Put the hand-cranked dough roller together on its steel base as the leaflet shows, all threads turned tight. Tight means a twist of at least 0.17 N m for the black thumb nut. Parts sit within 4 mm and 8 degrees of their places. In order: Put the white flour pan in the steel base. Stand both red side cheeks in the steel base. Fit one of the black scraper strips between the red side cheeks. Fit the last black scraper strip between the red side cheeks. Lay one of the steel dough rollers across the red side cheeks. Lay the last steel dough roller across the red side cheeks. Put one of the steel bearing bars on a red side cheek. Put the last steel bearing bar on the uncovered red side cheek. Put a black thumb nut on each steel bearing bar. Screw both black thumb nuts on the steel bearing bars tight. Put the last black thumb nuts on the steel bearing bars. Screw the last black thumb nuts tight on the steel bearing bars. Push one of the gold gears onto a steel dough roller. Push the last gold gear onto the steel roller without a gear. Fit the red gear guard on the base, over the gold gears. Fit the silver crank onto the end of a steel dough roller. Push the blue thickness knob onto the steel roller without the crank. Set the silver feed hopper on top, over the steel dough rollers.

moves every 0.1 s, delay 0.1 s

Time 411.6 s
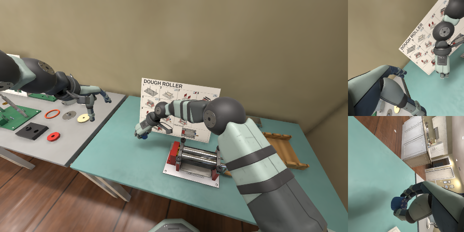C546 R461637348484594530413501451025t513518605i520557605m505556605r492535548e529556302 L434581334499600499484499401081t512509604i520412605m505412606r492466555e395530252

Rt503530489i498484495m500486494
Rt503528490
Rt503526491i498485496m499487495
Rt502524492i497486496m499489495
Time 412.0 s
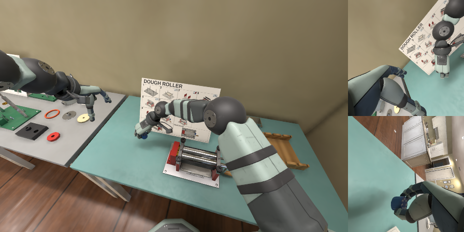C546 R461637348484594530413501451024t513519604i521556605m506555605r492536547e529556302 L434581334499600499484499401081t512509604i520412605m505412606r492466555e395530251

Rt502521494i497488497m499490496
R501498499t501515496i498491497m499493497
R501489499t501512497i498492498m500494498
R502476498t501510498i499493498m500495499
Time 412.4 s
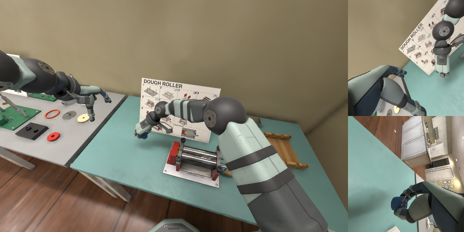C546 R461637348484594530413501451024t513519604i520556606m505555605r492536547e529555302 L434581334499600499484499401081t512509604i520412605m505412606r492466555e395530251

R506459497499504503500
R512449495497509507500t502517496i499491497m500493497
R524454492493518514500t502523494i498489497m499490496
R535470488489526520500t503524493i498489497e553471494
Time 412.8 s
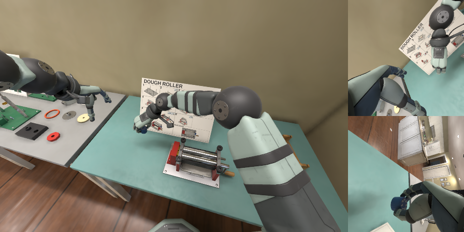C546 R464620347480593529409493459025t513518605i520556605m506555605r492536547e538541298 L434581334500600499484499401081t512509604i520412605m505412606r492466555e396530251

R541486487486530523500t503525492i498488496m499490496
R542496488484531523500i498487496
R540501487482530522500t502523493
R539501486481530522500
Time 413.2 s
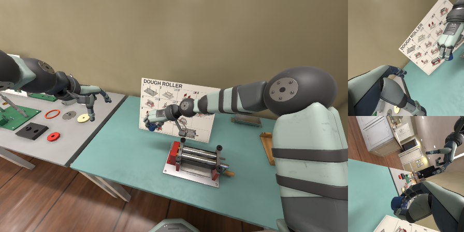C546 R479614342462590523409460505024t513519604i520556605m505555605r492536547e561537296 L434581334499600499484499401081t512509604i520412605m505412606r492466555e395530252

R540501486479529521500t502521494i498488497m500491497
R541501486478528521500t501519495i499489497m500492497
R541501487476528520500t501517495i499490497m500493497
R541501487474527520500t501516496i499491497
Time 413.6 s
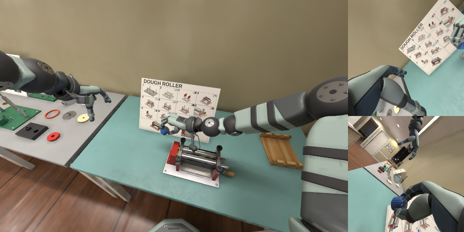C546 R493615337446583517432445548024t513519605i520557606m505555605r492536547e577540294 L434581334500600499484499401081t512509604i520412605m505412606r492466555e395530252

R540501487473525519500t501514497m500494498
R540501486472524518500t501517496m500493498
R539501486471523517500t501522494i498488497m500491497
R539501486470522517500t502525492i498488496m500490496
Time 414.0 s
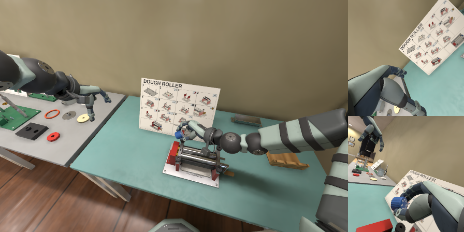C546 R511615331428569510476463590025t513518605i520556605m505555605r492536547e597544283 L433581335499600499484499401081t512509604i520412605m505412606r492466555e395530252

R539501487468521517500
R539501487467519517500t502523493
R539501487466517516500t502522494
R539501487465516515500i499488497m500491496
